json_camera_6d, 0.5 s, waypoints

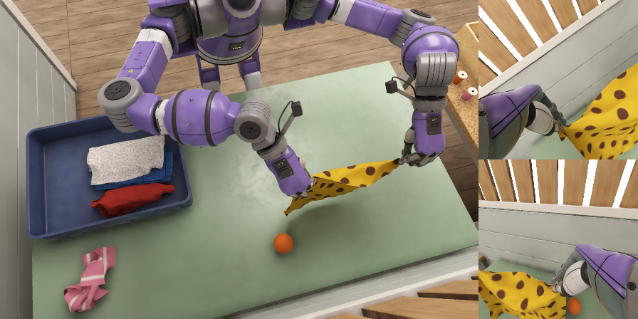R 165 49 746, 51 19 84, 25 90 -36, 0, tips 13 42 124, 20 49 125, 2 48 126, -13 47 121. L 409 -2 788, -2 50 87, -17 -86 48, 0, tips 13 -46 124, 23 -51 126, 3 -49 127, -12 -47 121. Base. Camera 1040, 1 -37 -93
{"right": {"position": [0.165, 0.049, 0.746], "rotation": [0.825, -0.388, -0.411, 0.247, 0.901, -0.356], "gripper": 0.000, "thumb": [0.013, 0.042, 0.124], "index": [0.020, 0.049, 0.125], "middle": [0.002, 0.048, 0.126], "ring": [-0.013, 0.047, 0.121]}, "left": {"position": [0.409, -0.002, 0.788], "rotation": [-0.985, 0.140, -0.105, -0.174, -0.857, 0.485], "gripper": 0.000, "thumb": [0.013, -0.046, 0.124], "index": [0.023, -0.051, 0.126], "middle": [0.003, -0.049, 0.127], "ring": [-0.012, -0.047, 0.121]}, "base": [0.000, 0.000, 0.000]}

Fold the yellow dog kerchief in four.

{"right": {"position": [0.176, 0.067, 0.751], "rotation": [0.825, -0.388, -0.410, 0.247, 0.901, -0.356], "gripper": 0.000, "thumb": [0.018, 0.067, 0.114], "index": [0.019, 0.034, 0.119], "middle": [0.005, 0.039, 0.121], "ring": [-0.013, 0.047, 0.121]}, "left": {"position": [0.422, 0.015, 0.788], "rotation": [-0.985, 0.142, -0.100, -0.173, -0.867, 0.468], "gripper": 0.000, "thumb": [0.018, -0.072, 0.111], "index": [0.019, -0.032, 0.117], "middle": [0.005, -0.038, 0.121], "ring": [-0.012, -0.047, 0.121]}, "base": [0.000, 0.000, 0.000]}
